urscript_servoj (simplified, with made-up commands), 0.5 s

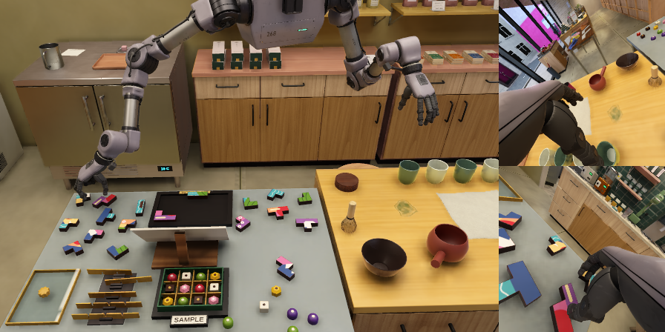R joints -42 54 69 15 -40 116, 107 -765 49, 0 1 -100, -11 -99 -1, 55, tips 15 12 124, 24 82 125, 5 82 125, -11 40 66, -27 38 60. L joints -1 22 137 17 -97 16, 419 321 311, 0 0 -100, -100 0 0, 96, tips 15 12 123, 26 -105 124, 5 -106 125, -16 -106 122, -40 -102 103. Torso joints 607. Base. Camera 1367 -635 953, -77 29 -57, 36 93 -1
right: servoj([-0.7264, 0.9386, 1.2055, 0.2591, -0.7060, 2.0228])
right: rq_move(109)
right: set_thumb([0.015, 0.012, 0.124])
right: set_index([0.024, 0.082, 0.125])
right: set_middle([0.005, 0.082, 0.125])
right: set_ring([-0.011, 0.040, 0.066])
right: set_little([-0.027, 0.038, 0.060])
left: servoj([-0.0141, 0.3785, 2.3888, 0.2944, -1.6916, 0.2759])
left: rq_move(0)
left: set_thumb([0.015, 0.012, 0.123])
left: set_index([0.026, -0.105, 0.124])
left: set_middle([0.005, -0.106, 0.125])
left: set_ring([-0.016, -0.106, 0.122])
left: set_little([-0.040, -0.102, 0.103])
set_torso([0.607])
set_base([0.000, 0.000, 0.0000])

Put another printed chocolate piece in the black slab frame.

right: servoj([-0.6432, 0.9034, 0.9340, 0.3122, -0.4756, 1.8288])
right: rq_move(110)
right: set_index([0.024, 0.081, 0.125])
right: set_little([-0.027, 0.038, 0.059])
left: servoj([-0.0133, 0.3742, 2.3886, 0.2904, -1.6930, 0.2723])
